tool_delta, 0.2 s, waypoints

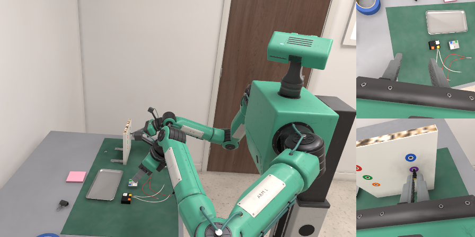R -178 764 1401, -87 49 0, 0 0 100, 6. L -88 620 850, -50 84 22, 32 -6 95, 52. Base. Camera 872, 3 42 91, 100 -8 0

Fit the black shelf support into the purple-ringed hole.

R501500503500500500494 L500500500 B500500500
